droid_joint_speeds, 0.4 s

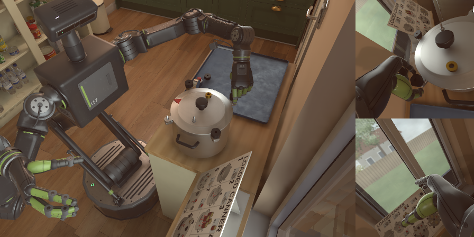R joints 48 55 13 120 59 -78 88, 476 -340 412, 69 68 -25, 72 -66 20, 96, tips 15 -12 123, 21 106 124, 4 106 125, -13 107 122, -28 104 102. L joints 108 54 -93 76 117 -73 -34, 549 276 194, 0 2 -100, -55 83 1, 27, tips 16 -18 124, 15 -76 126, 7 -44 67, -10 -41 59, -21 -40 53. Torso joints 299. Base. Camera 815 -396 898, -41 50 -77, 80 60 -4

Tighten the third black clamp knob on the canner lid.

[0.01, 0.00, -0.01, 0.00, 0.00, 0.00, 0.00, 0.00, 0.000, 0.000, 0.000, 0.000, 0.000, 0.000, 0.000, 0.000, 0.000, 0.000, 0.000, 0.000, 0.000, 0.000, 0.000, 0.41, 0.10, -0.44, 0.74, -1.14, 0.24, 2.48, 0.72, 0.000, 0.000, 0.000, -0.003, 0.003, 0.000, -0.001, 0.002, 0.013, 0.000, 0.000, 0.003, 0.003, 0.004, 0.011, -0.001, 0.000, 0.000, 0.000]
